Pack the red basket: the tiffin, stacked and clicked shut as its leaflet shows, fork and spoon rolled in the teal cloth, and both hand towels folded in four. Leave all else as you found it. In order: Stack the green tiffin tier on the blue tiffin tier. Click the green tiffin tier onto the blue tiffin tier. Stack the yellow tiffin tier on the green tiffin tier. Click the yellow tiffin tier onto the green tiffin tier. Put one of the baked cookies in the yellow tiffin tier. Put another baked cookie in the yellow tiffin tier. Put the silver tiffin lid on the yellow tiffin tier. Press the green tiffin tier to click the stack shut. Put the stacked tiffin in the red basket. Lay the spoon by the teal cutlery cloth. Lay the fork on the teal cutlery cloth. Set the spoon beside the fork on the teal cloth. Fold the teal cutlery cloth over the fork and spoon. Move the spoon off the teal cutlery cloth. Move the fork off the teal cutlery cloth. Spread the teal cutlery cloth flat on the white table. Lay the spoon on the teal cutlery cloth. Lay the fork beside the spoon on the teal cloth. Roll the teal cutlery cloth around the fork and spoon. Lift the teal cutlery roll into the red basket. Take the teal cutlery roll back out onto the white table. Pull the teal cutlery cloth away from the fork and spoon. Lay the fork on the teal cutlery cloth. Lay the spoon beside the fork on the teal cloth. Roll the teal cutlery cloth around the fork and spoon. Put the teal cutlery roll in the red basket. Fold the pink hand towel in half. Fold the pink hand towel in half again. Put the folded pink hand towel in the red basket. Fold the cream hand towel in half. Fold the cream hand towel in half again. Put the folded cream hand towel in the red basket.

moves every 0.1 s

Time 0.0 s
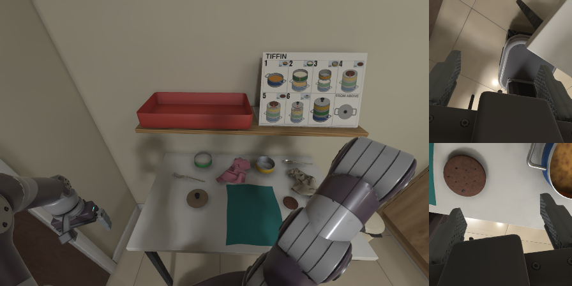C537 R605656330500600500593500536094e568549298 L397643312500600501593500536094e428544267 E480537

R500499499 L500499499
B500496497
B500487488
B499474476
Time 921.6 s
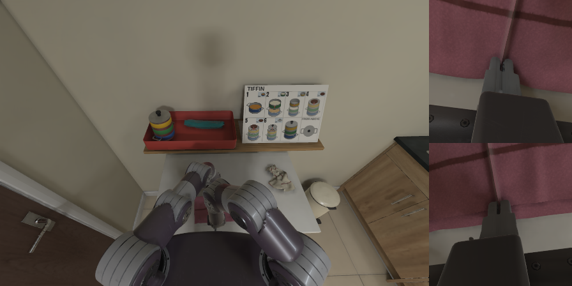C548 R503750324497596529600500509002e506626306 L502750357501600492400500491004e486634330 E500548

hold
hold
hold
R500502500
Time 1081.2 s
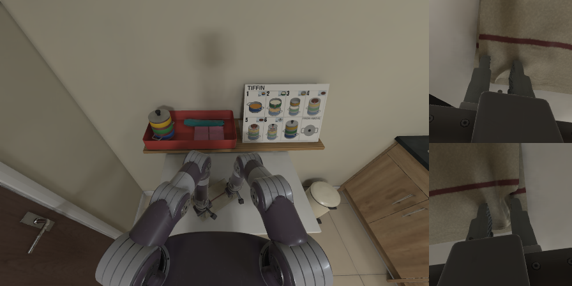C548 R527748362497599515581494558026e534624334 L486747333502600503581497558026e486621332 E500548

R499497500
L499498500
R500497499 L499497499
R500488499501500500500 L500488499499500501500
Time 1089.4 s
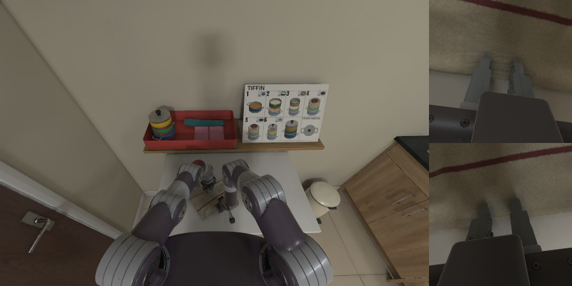C548 R510749344480594528582500558026e521626327 L493749370504600495419500442026e478638332 E500548

hold
hold
L499502498
R500502499500500500496 L499502498499500500495
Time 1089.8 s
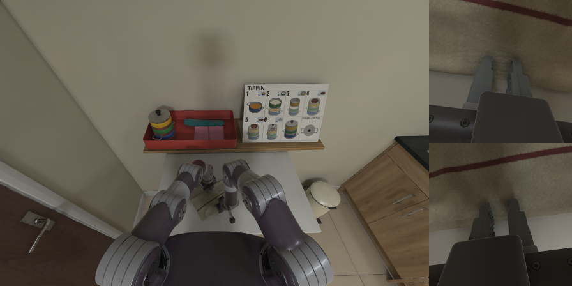C548 R509749344480594528582500558021e522626328 L493749370504600495419500442022e477638332 E500548

hold
hold
hold
R500502499500500500495 L499502498500500500495
hold
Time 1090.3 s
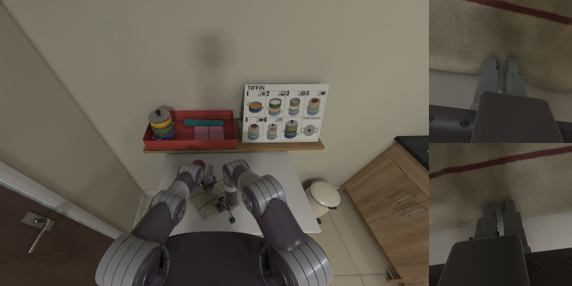C548 R509749344480594528582500558012e522626327 L493749370504600495419500442013e477638331 E500548

R500503499500500500494 L499502497499500500494
R500502499499500500494 L499502497499500500494
L499502498500500500495
hold
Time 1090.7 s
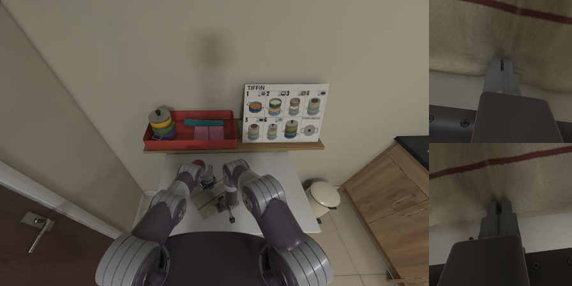C548 R509749344480594528582501558005e522626327 L493749370504600495419501442002e477638331 E500548

hold
hold
R500503498 L500503498
hold
L499502497
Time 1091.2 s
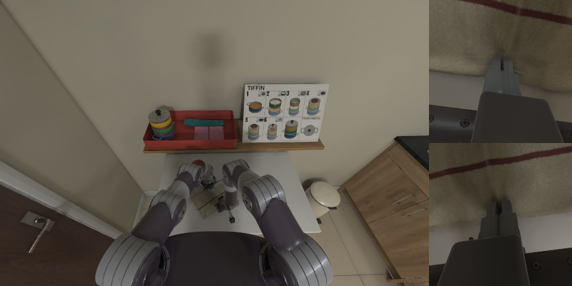C548 R509749344480594528582501558005e522626328 L493749370504600495419501442002e477638332 E500548

R501502498
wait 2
R500503498
hold
L500503498
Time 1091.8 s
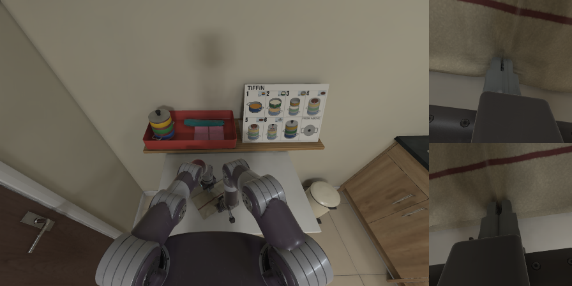C548 R509749344480594528582501558005e522626327 L493749370504600495419501442002e477638332 E500548

R501502497
hold
R500503498 L499502498
hold
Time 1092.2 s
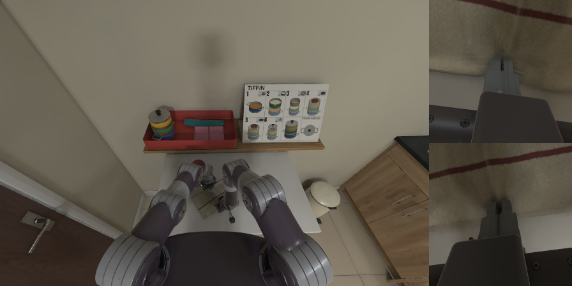C548 R509749344480594528582501558005e522626327 L493749370504600495419501442002e477638332 E500548

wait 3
R501502498 L500503498
hold
hold
R500503498 L499502498
hold
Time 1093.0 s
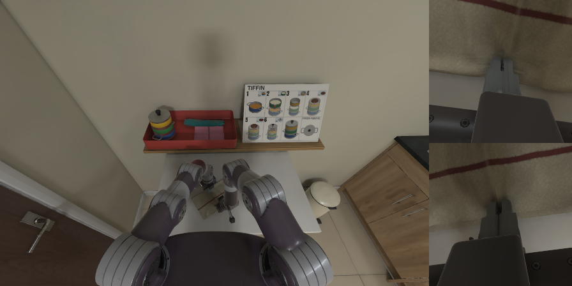C548 R509749344480594528582501558005e522626327 L493749370504600495419501442002e477638332 E500548

hold
hold
R501502498
hold
R500503498 L500503498
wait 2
L499502498
hold
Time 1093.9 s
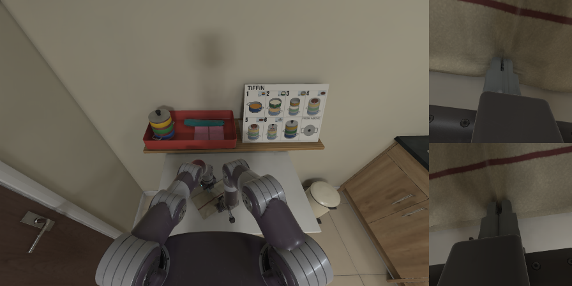C548 R509749344480594528582501558005e522626327 L493749370504600495419501442002e477638332 E500548

hold
R501502497
hold
R500503498 L500503498
hold
L499502498
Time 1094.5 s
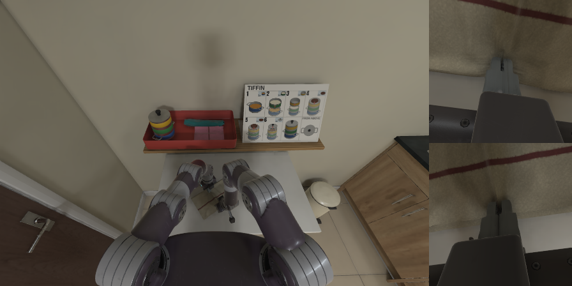C548 R509749344480594528582501558005e522626327 L493749370504600495419501442002e477638332 E500548

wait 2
L500503498
R501502498
hold
R501503498 L499502498
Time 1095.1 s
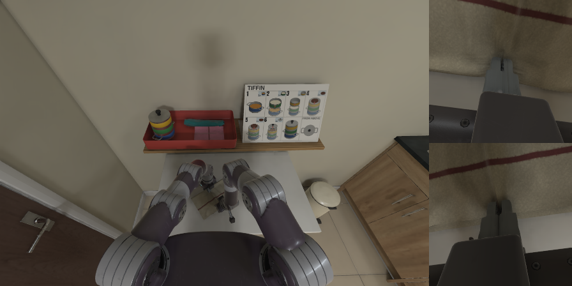C548 R509749344480594528582501558005e522626327 L493749370504600495419501442002e478638332 E500548

hold
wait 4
L500503498
hold
hold
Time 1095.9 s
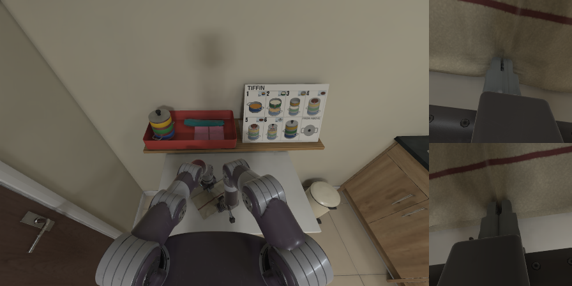C548 R509749344479594528582501558005e522626328 L493749370504600495419501442002e478638332 E500548

R501502498500500499497
hold
hold
hold
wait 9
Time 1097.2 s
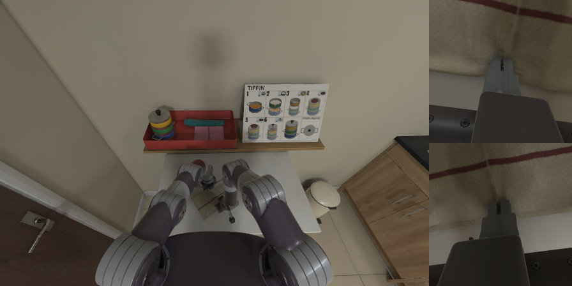C548 R509749344480594528582500558003e522626327 L493749370504600495419500442002e478638332 E500548

R501499497 L499499497499501500500
R501496497 L500495497
R502490497499501500500 L500489497499502500500
R502485497499502500500 L501483496
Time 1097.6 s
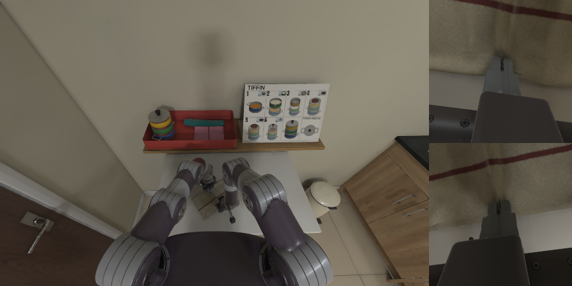C548 R510746342480594528582500557003e521624327 L493746368504600494417500444002e478635331 E500548

R503483495499501499500 L501482495
R503483495499499499500 L502482494500499501500
R504483496499498499500 L502483494
R504484497498498499500 L502484494501498501500
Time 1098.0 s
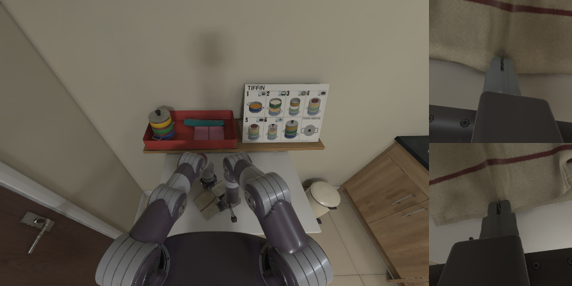C548 R512739341481595526582500558003e522617328 L493739367503600494418499443002e480625334 E500548

R503487497 L502487495
R502491496499499499500 L502490496
R502495497 L501494497
hold
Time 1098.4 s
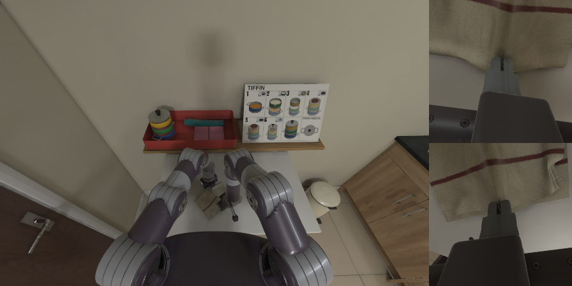C548 R512736340482595525581500559003e522612328 L494736366503600495419499442002e481620334 E500548

hold
L500500499
hold
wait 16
R500490498499499499500 L500490497501499500500
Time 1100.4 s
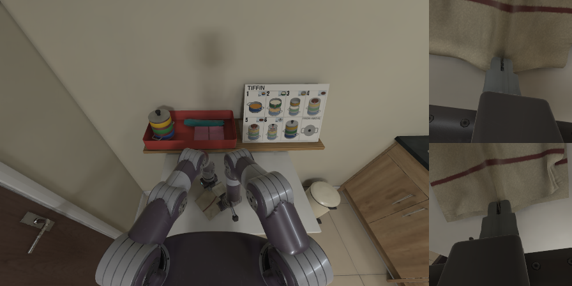C548 R512736340482595524581500559003e523612328 L494736365503600495419499442002e481620334 E500548

R500479496499498498500 L501479495501498500500
R501467495498498496500 L501466493501497499500
R502459495497497494500 L501459491501496499500
R501456496496494493500 L500456489502493499500
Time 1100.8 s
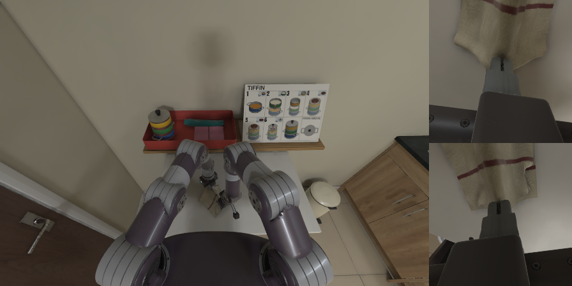C548 R513724339486597521579498561003e521599326 L495724363504600498421502438002e481605334 E500548

R501458497496491494500 L499457488502491499500
R501459499495489494500 L496458489502488499500
R501460501495487494500 L492458489502486499500
R501461502495486494500 L490460489502485498500
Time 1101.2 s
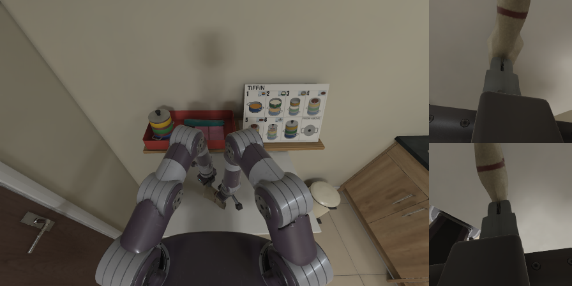C548 R513707339492599514569495573003e522581322 L493707359506600502432506427002e480586330 E500548

R501464502495485494500e500466499 L490463489502486498500e493478493
R500468503497485495500 L490467489501486499500
R499472503499485496500 L490470490501485499500
R497474503500485498500 L489473489500485499500
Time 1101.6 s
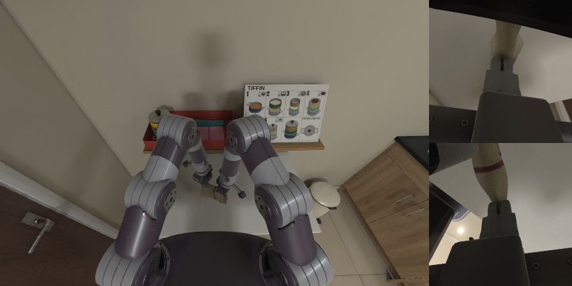C548 R513693340497600509551494586003e523569320 L489693354507600506449509415002e476572325 E500548

R496475503500484499500 L488474489500484499500
R494477505500484499500 L487475488500484499500
R493478506500484499500 L487476489500484499500
R493477507500484499500 L488477490499484500500
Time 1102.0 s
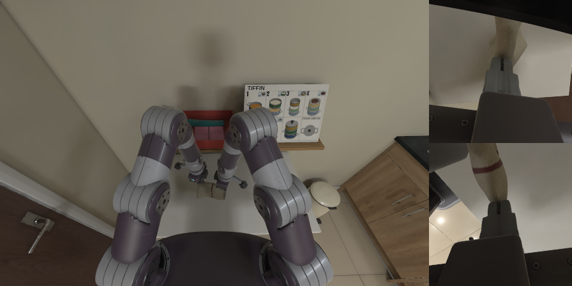C548 R511684343496600508530493595003e523561316 L484682350508599509470511405002e472562319 E500548

R493477507500484499500 L489477491499484500500
R494475508501484498500 L491475492500484499500
R495473508501484498500 L493473494500484499500
R497471508501487499500 L496470497501487499500
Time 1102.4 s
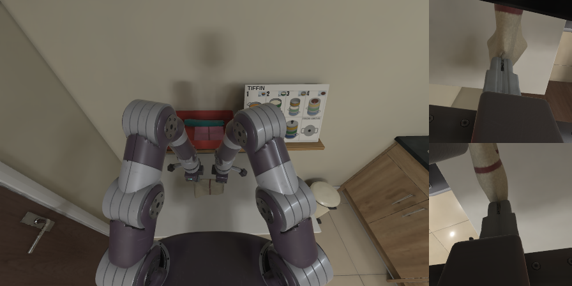C548 R509675345496600508510492599003e525555311 L480674347507599510490511401002e468553312 E500548

R499467509502491500500 L498466500502490500500
R500462510504495502500 L499461505503494500500
R500457512505498502500 L500458509503498500500
R501454513505500502500 L500455514504500499500
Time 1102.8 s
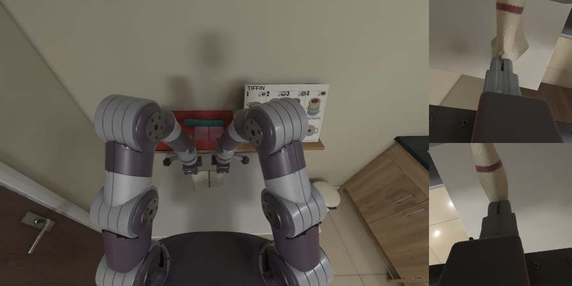C548 R508658351493599513499487599003e530547303 L479656349506599515502515401002e466544301 E500548

R501454515505500503500 L500454517504500500500
R500456518504500503500 L500456520504500500500
R500460520504500502500 L500460522504500500500
R501464525504500501500 L500465527504500500500
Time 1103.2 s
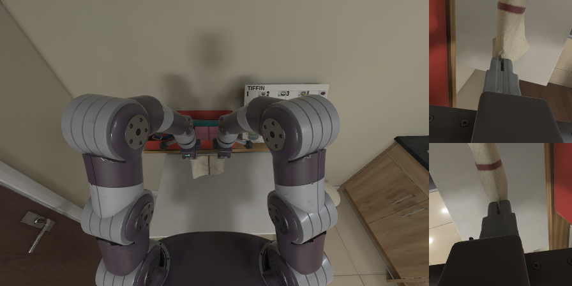C548 R508639358490598519499481598002e535541297 L479638357507598520502520402002e463539293 E500548

R500468531503500500500 L500468531503499500500
R500475529502500500500 L500475529502499500500
R500482524502500500500 L499482524502500500500
R500490513502500500500 L500490513
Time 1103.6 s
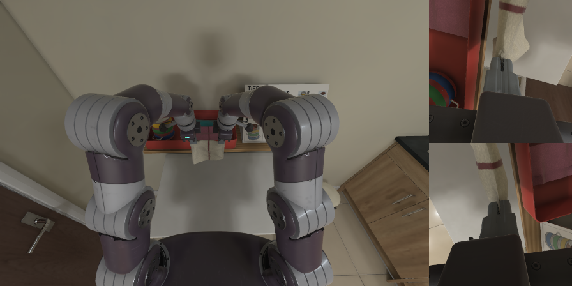C548 R507629370489597522499478598002e535543298 L479628369507597523503523403002e463541295 E500548

hold
R501498498 L500498498
L500499498
hold
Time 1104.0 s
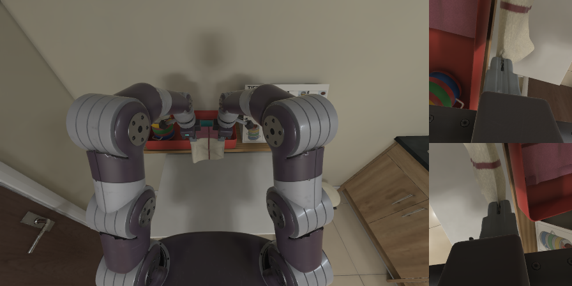C548 R508627371489597523499477597002e536543299 L479626370507597524502524403002e463541296 E500548

R500500500
hold
hold
hold
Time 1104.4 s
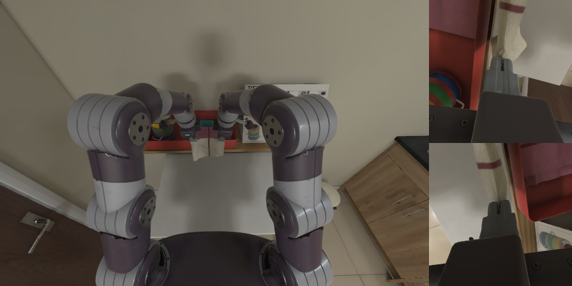C548 R508628371489597523499477597002e535543299 L479627370507597524502524403002e463541296 E500548

hold
hold
hold
hold
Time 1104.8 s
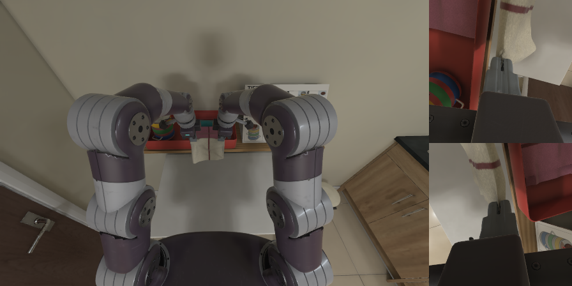C548 R508628371489597523499477597002e535543299 L479627370507597524502524403002e463541296 E500548

hold
hold
hold
hold
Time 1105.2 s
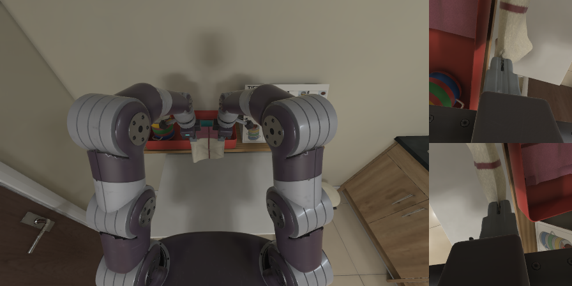C548 R508628371489597523499477597002e535543299 L479627370507597524502524403002e463541296 E500548

hold
hold
hold
hold
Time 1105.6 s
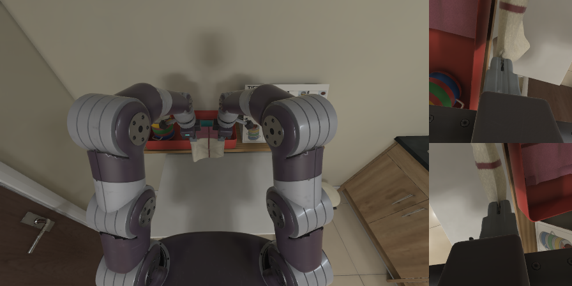C548 R508628371489597523499477597002e535543299 L479627370507597524502524403002e463541296 E500548

hold
hold
hold
hold
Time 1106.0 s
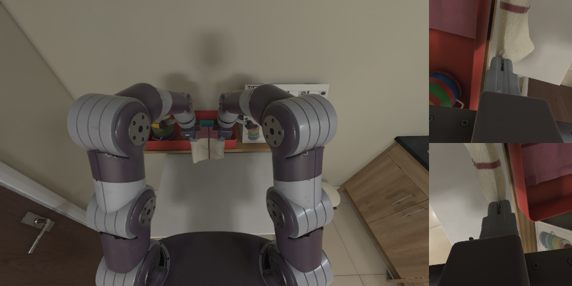C548 R508628371489597523499477597002e535543299 L479627370507597524502524403002e463541296 E500548

R500500503 L501500504
R500501509 L501500510
R500502515 L501502516
R500505519501500499500 L501505519501500500500
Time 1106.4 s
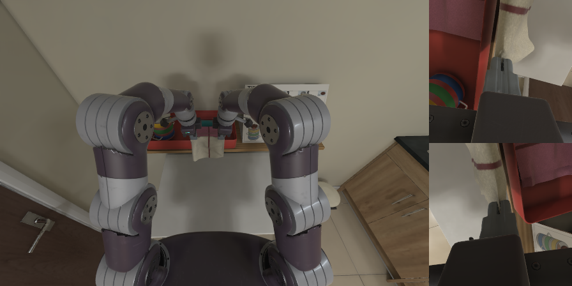C548 R507628374489597522499477597002e535545303 L479627374507597524502523403002e463543300 E500548

R500509519 L500509519
R500512517 L500512518
R501512517 L500513517
R501512518501500500500 L500512517
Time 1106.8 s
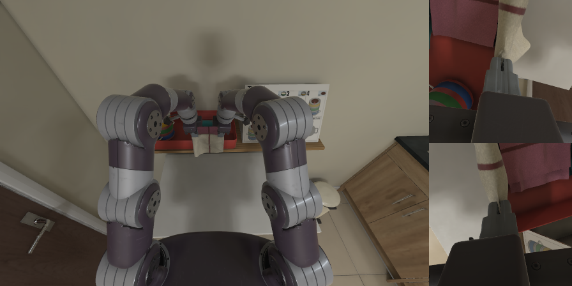C548 R507633383490597523499477597002e533550309 L479632382507597524502524403002e464548307 E500548

R500510520502500500500 L500510520502500500500
R500508521503500500500 L500508522503500500500
R500508520 L500508521
R501509519502500500500 L500509519
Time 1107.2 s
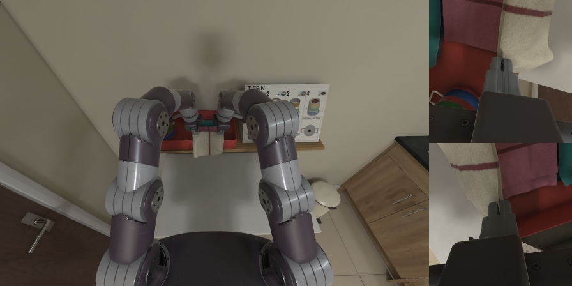C548 R507637392490596525499475597002e532557316 L479636392507596526502526403002e464554314 E500548

R501512517501500500500 L500513516
R500516515499500500500 L500516514500499500500
R500518513499500499500 L500518513499499500500
R500519512499500499500 L500519512499500501500
